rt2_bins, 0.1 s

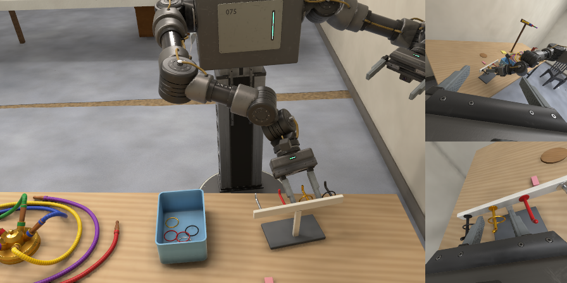R 694 47 106, 79 18 -58, 10 -98 -17, 54. L 534 298 327, 54 -80 -24, -80 -58 12, 110. Camera 1360 -221 786, -81 5 -58, 9 99 -5

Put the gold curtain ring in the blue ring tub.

0 128 128 128 128 128 128 130 128 128 128 128 128 128 0
